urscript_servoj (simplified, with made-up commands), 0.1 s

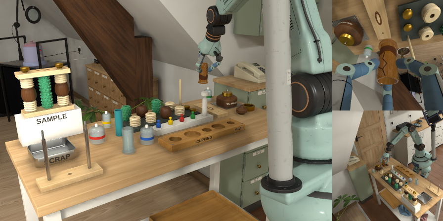R joints 11 11 103 -1 29 -56, 550 -118 203, 46 -12 -88, 64 73 23, 36, tips 0 -25 146, 22 13 146, -24 14 146. Torso joints 256. Base. Camera -492 788 482, 78 -53 -33, -56 -83 -1
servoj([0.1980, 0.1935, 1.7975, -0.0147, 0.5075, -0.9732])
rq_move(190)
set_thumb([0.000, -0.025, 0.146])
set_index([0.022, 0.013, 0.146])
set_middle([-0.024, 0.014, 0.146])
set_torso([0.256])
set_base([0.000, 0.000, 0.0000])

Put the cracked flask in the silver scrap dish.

servoj([0.1102, 0.1671, 1.8303, -0.0072, 0.5100, -1.0080])
rq_move(216)
set_thumb([0.000, -0.017, 0.144])
set_index([0.013, 0.008, 0.142])
set_middle([-0.014, 0.007, 0.142])
